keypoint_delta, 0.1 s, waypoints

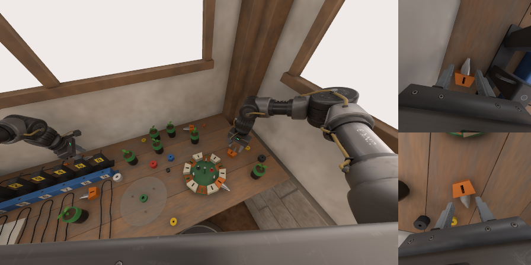R 208 639 424, 0 100 0, -79 -1 61, 50. L -637 638 374, 9 98 15, 50 9 -86, 50. Base. Head -3 50. Camera 1520, 0 77 64, 100 0 0

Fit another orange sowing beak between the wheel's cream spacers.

R500499500 L499505502502499495502503495 B500500500 E500500
